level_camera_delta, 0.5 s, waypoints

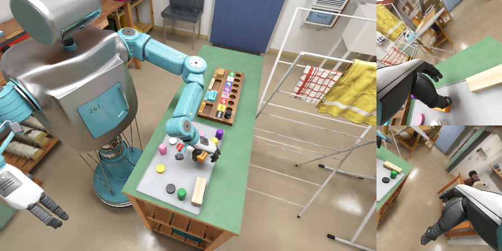R -320 489 140, 0 100 0, 81 0 -58, 96, tips 15 -12 123, 21 106 124, 4 106 125. L 97 691 381, 0 100 0, -100 0 -6, 54, tips 15 -12 124, 24 -81 125, 7 -81 125. Base. Camera 797, 3 78 63, 100 -4 0

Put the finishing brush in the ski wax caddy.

R500500500500500500500 L482517395500536501501t500500500i500500500m500500500 B500500500
